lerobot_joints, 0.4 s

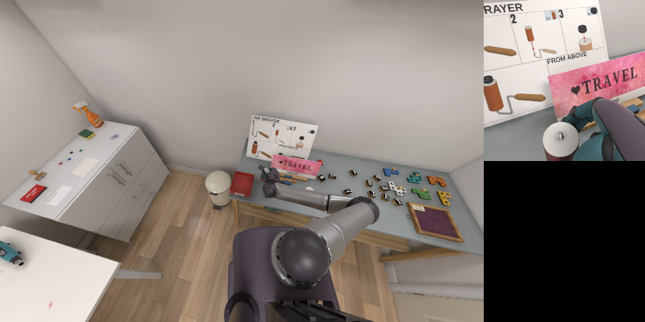R joints 63 112 57 116 1 -72 -30, 528 -2 113, 50 35 -79, 57 -82 0, 35, tips 15 20 124, 23 70 125, 6 72 125, -10 40 61, -21 40 56. Torso joints 885. Camera 15 151 961, 58 -1 -81, -2 -100 0
{"j1.pos": 63.3, "j2.pos": 111.7, "j3.pos": 56.8, "j4.pos": 116.1, "j5.pos": 0.8, "j6.pos": -72.3, "j7.pos": -29.8, "grip.pos": 37, "thumb_x.pos": 15.3, "thumb_y.pos": 20.3, "thumb_z.pos": 124.3, "index_x.pos": 23.4, "index_y.pos": 69.9, "index_z.pos": 125.0, "middle_x.pos": 6.2, "middle_y.pos": 71.6, "middle_z.pos": 125.0, "ring_x.pos": -9.9, "ring_y.pos": 40.0, "ring_z.pos": 60.9, "little_x.pos": -21.0, "little_y.pos": 40.2, "little_z.pos": 55.6, "t1.pos": 884.8}

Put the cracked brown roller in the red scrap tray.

{"j1.pos": 63.8, "j2.pos": 106.0, "j3.pos": 64.4, "j4.pos": 123.4, "j5.pos": 9.9, "j6.pos": -76.8, "j7.pos": -33.9, "grip.pos": 22, "thumb_x.pos": 17.9, "thumb_y.pos": 48.4, "thumb_z.pos": 116.4, "index_x.pos": 22.4, "index_y.pos": 55.9, "index_z.pos": 122.0, "middle_x.pos": 5.9, "middle_y.pos": 56.9, "middle_z.pos": 120.0, "ring_x.pos": -9.9, "ring_y.pos": 41.0, "ring_z.pos": 57.9, "little_x.pos": -21.0, "little_y.pos": 40.4, "little_z.pos": 52.3, "t1.pos": 884.3}
